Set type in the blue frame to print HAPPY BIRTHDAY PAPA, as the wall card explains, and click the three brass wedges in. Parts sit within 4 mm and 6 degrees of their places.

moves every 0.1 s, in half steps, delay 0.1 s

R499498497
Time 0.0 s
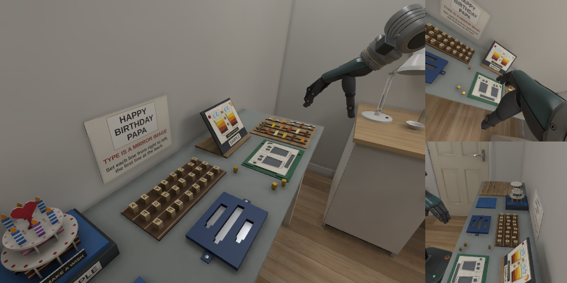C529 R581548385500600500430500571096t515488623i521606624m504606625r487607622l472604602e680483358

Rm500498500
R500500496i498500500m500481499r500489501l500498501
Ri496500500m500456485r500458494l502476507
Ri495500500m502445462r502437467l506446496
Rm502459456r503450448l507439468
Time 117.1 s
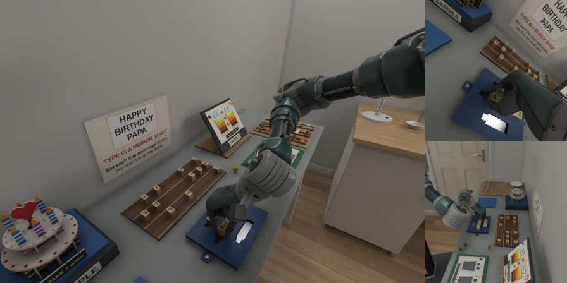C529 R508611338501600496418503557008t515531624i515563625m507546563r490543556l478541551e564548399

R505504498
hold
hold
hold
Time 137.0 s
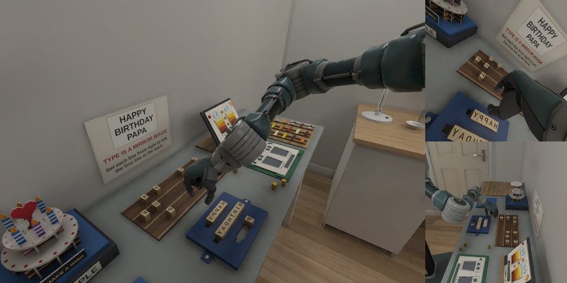C529 R486601356499600499416500555021t515522624i515572625m507544574r490540566l478540559e559534403

R384502531e446498466
R392506528e444502460
R408510523e450504461
R423512519500500500500
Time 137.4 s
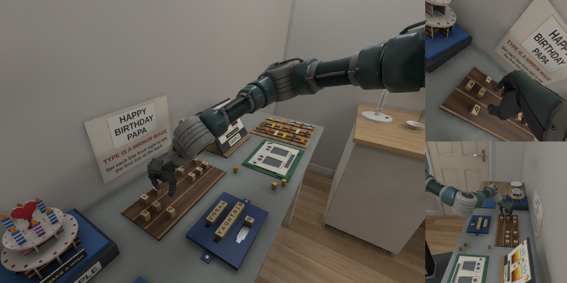C529 R462602363499600498417500555021t515522624i515572625m507544574r490540566l478540559e548534396

R448518514
R470522507
R487518503
hold
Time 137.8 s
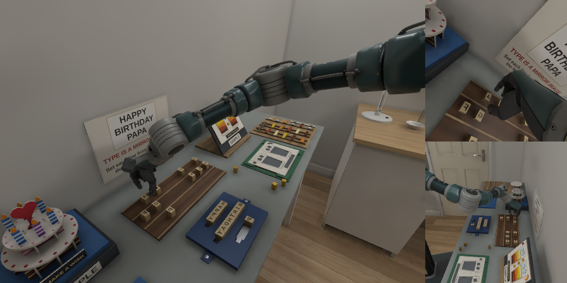C529 R451606366500600498417501555021t515522624i515572625m507544574r490540566l478540559e543535391

hold
hold
hold
R497510496502500501500t500504500i500496500
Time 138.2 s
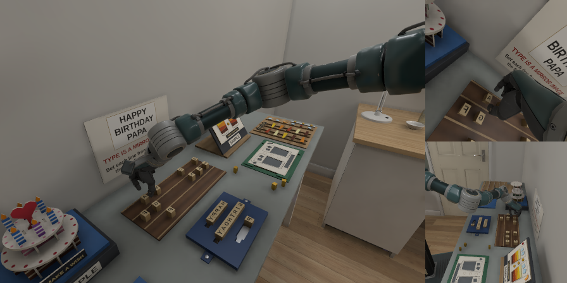C529 R451606366500600498417501555021t515522624i515572625m507544574r490540566l478540559e543536391

R496520495502498501500
R497524496i500496500
R499522497t500503500i500497500r500501500l501500500
R502518496t500500501i500499500r500501501
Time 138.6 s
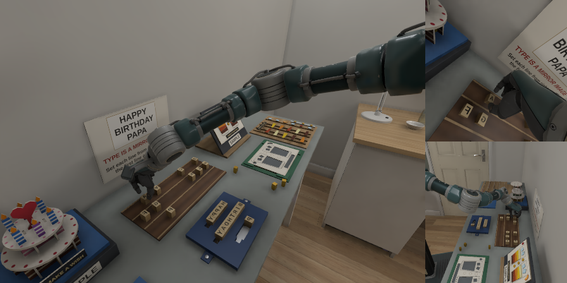C529 R450610366500600499416500555015t515526624i515568625m507544574r490540566l478540559e543538389

R503510499t500502500i500497500r500501500
R503504499t501507499i501493499m500500498r500500498l500500498
Rt501500500i500501500m499500500r500499500l500499500
Rt500498500i500503500m500500501r500500501
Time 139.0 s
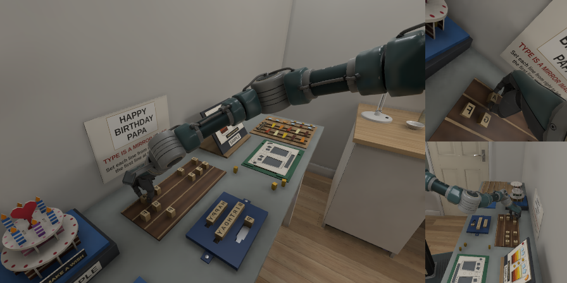C529 R450613366499600499416500555010t515529624i516564625m507544573r490540565l479540558e543539389

Ri499504500
Rt499502500i499498500
Rt500505500
Ri500496500
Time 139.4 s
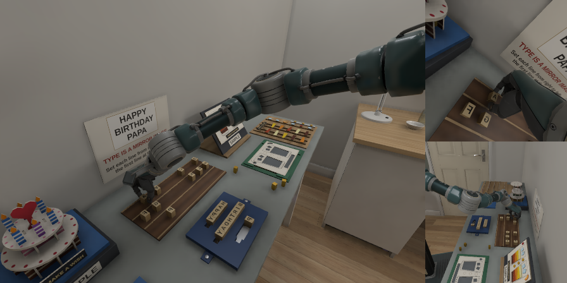C529 R450613366499600499416500555012t515528624i515566625m507544574r490540566l479539559e543539389

Rt500504500i500496500
Rt500501500i500498500
Rt500505498i501494498m500500498r500500498l500501499
Rt501510497i502490497m500500497r500500497l501500497
Rt501511497i502490497m500500497r500500497l501500497
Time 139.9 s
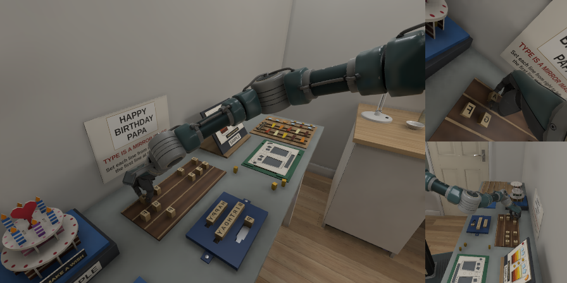C529 R450613366499600499416500555008t515530624i515564625m507544573r490540565l479539559e543539389

R501496498t501511497m500500497r500500497l501501497
R501488498m500500497r500500497l501501497
R501478498i501490497m500500497r500500497
R502464496m500500497r500500497l500500498e498480508
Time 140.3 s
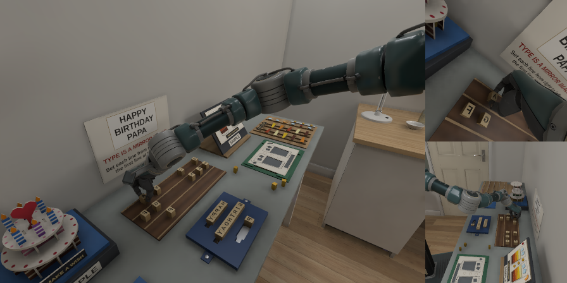C529 R450611366499600499416500555007t515531624i516564625m507544570r490540561l479540555e543538389

R504456497e501478512
R517458493m500500497r500501497l500500498e507480517
R533468488e516486522
R557476480497502496500m500500497l500501498e528488530
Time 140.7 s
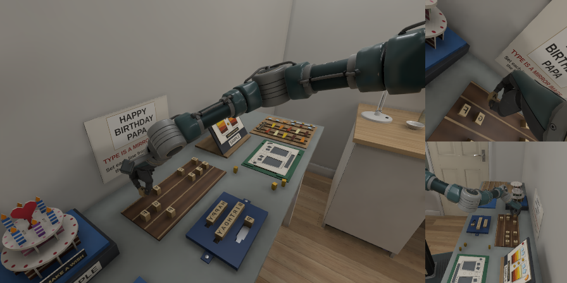C529 R452603365499600499416500555008t515531624i515563625m507544566r490541558l479540553e545534393

R578482470
R600486463496500494500m500501498r499501499
R615490460496500494500
R620494458496502494500e546496533
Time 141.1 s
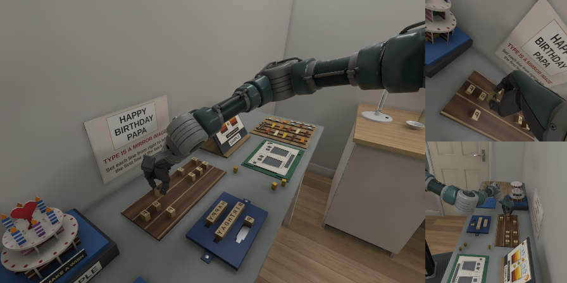C529 R470599359502600497417503555008t515531624i515563625m507544563r490541557l478541551e554533400

R621496456495502493500r500502499l500501500
R621500456496502491500
R621504456497500492500
R616506458496500494500e536510514
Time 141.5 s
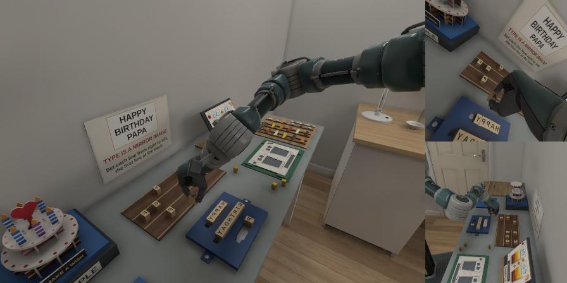C529 R496599350506600494418508556008t515531624i515563625m507545563r490543556l478542551e563535405

R609510461496502494500e530510511
R593514467496502494500
R574516473496500494500
R553522480
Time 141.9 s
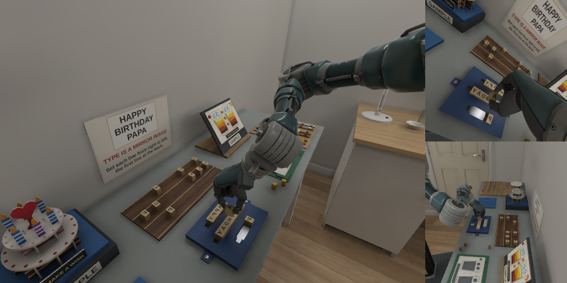C529 R517601342509599491418513557008t515531624i515563625m507545563r490543556l478542551e568538406

R534528486
R516528490
R505524496
R501518498
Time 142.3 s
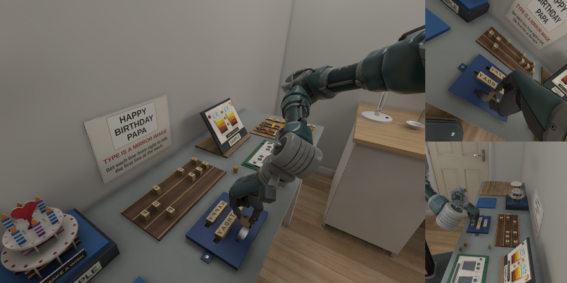C529 R523607340511599491419514556008t515531624i515563625m507545563r490543556l478542551e570541405

R501512498
hold
hold
hold
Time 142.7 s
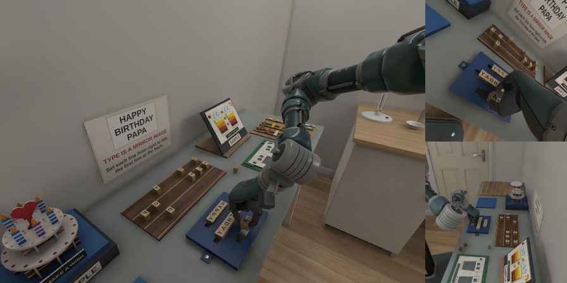C529 R523609340511599491419514556008t515531624i515563625m507545563r490543556l478542551e570542405

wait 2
R506506501
R510510503502502501500
R507508504
R499504502502500501500
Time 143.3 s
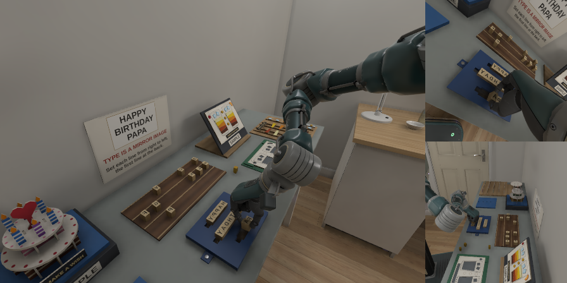C529 R524610341510599491419513557008t515531624i515563625m507545563r490543556l478542551e571543405

R497502501e496492503
R496502500
R501502498504500505500
R505504496508500511500
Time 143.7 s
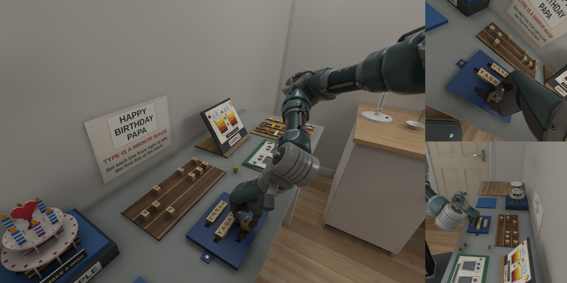C529 R524611342509599493419512557008t515531624i515563625m507545563r490543556l478542551e571542405

R507506495510500516500
R509506496510500516500
R510504498508500511500
R507502499
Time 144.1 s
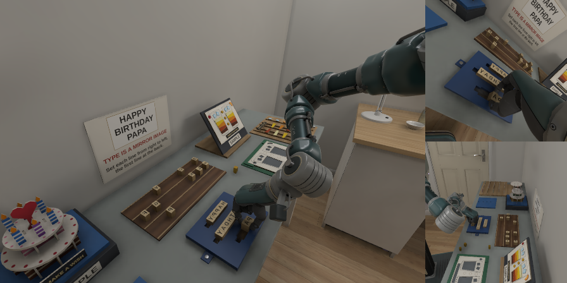C529 R525612342499600499418500557008t515531624i515563625m507545563r490543556l478542551e571546404

hold
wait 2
Rt501505499i501495499
R501502498500498500500t500499500i500499500
Ri500501500
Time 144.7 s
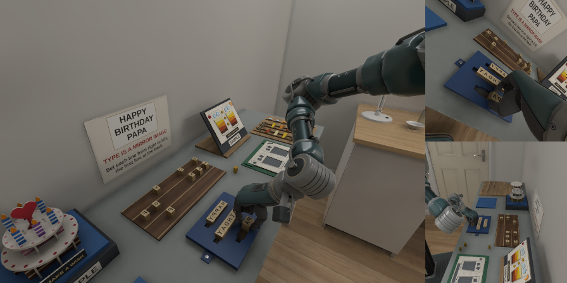C529 R525612342499600500418499557009t516531624i515564625m507545563r490543556l478542551e571546404

R501502498500500500500t500498500i500502500
R503502499500502500500t500498500i500503500
Rt500497500i500503500
R502496496t500492500i500507500m500499504r500498503l501498502
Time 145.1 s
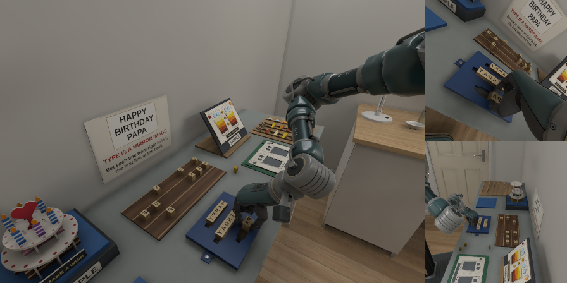C529 R525612342499600499418500557011t516529624i516566625m507545563r490543556l478542551e572546404

R501488498t499491500i499509500m500498507r500499503l500499503
R499476497i499505500m499498507r500498506l501498506
R499468497t500498500i500501500m499500506l500500504
R488466501m500501504l500500502
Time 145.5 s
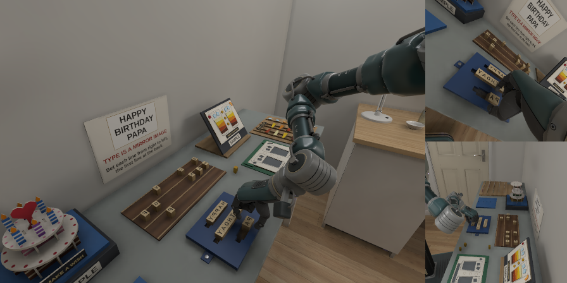C529 R525608342499600499418500557022t515521624i515573625m506543571r490541562l479540556e572544405

R473468504t500501501m500500502r500500502l500500502e487478504
R451474509m500500502r500500502e479474503
R434480511t500501500r500500502e477476502
R416484516r500500502l500500501e472478497
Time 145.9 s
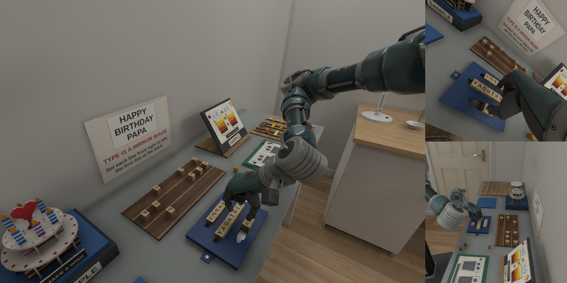C529 R515602344499600499418500557021t515522625i515573625m506543574r490541564l478540558e567540405

R403488518e468482493
R398492520r500499501e467484490
R398496520500498500500e464486486
R402500520l501499501e463490484
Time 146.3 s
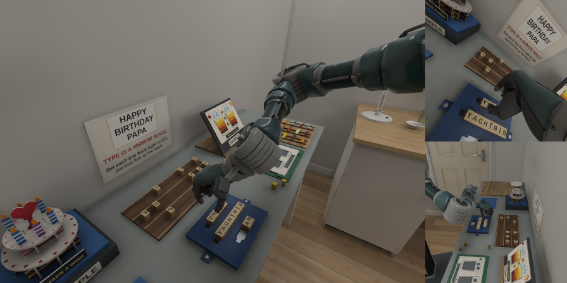C529 R494601349500600499418500557021t515522624i515573625m506543574r490540566l478540559e560536403

R408504518e465496480
R423506515e470500480
R438510511e475500483
R458520508
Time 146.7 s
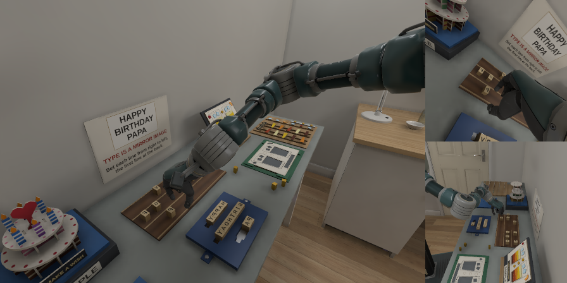C529 R477603352500600499418501557021t515522624i515573625m506543574r490540566l479539560e553536398

R473524504
R488516501
hold
hold
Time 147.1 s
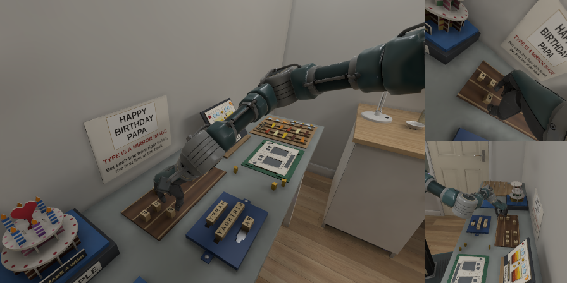C529 R473606353500600499418500557021t515522624i515573625m506543574r490540566l479539560e551537397

hold
hold
R499512497t500504500i500497500
R495522497
R497524496i500497500
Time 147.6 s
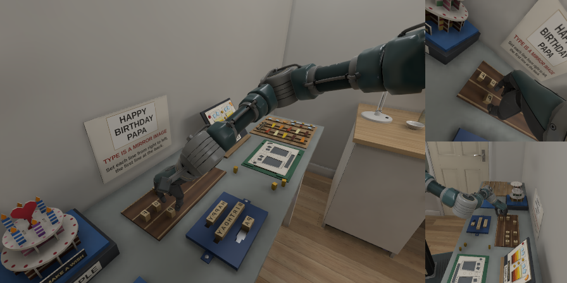C529 R472608353500600499418500557019t515524624i515571625m506543574r490540566l479539560e551539396

R499520497i500497500
R501516498t500502500
R502510496t500501500i499500500
R502504496i500499500
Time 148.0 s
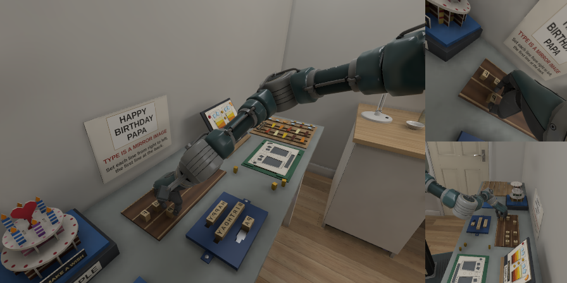C529 R472612353500600499418500557014t515527624i516568625m506543574r490540566l479539560e551540395

Rt500505499i500495499m500500499r500501499l500500499
Rt499500500i500500501m500501500r500501500l500501500
Rt500504499i500497499m500500499l500500499
Rt500498501i500501501m500500501r500500501l500500501
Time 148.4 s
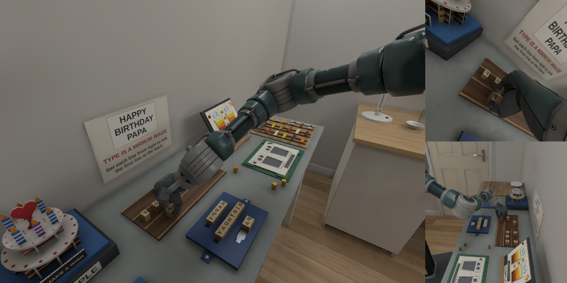C529 R472612353500600499418500557012t515529624i515567625m506543574r490541565l479539559e551540395

Rt500502500i500496500m500500501
Rt500502501
Rt500504500i500495500
Rt500501500i500499500
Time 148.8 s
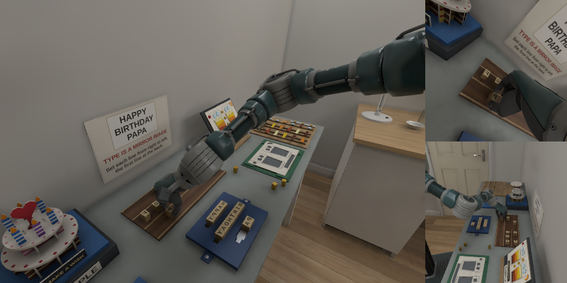C529 R472612353499600499418500557009t515530625i515565626m506543574r490540566l478539560e551540395

Rt500504498i500495498m500500499r500500499l501500499
R501500498t500509497i501490497m500500497r500500497l501500497
Rt501511497i502489497
Rm500500497r500500497l501500497
R501492498m500500497r500500497l501500497
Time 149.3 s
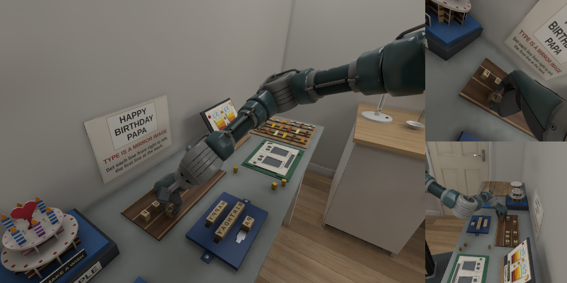C529 R472612353500600499418500557008t515531624i516563625m506544571r490540563l479539557e551541395

R501484498i501490497m500500497r500500497
R501470498m500500497r500500497l500500498
R504458497m500500497r500500497l500500498
R512454495e501476512
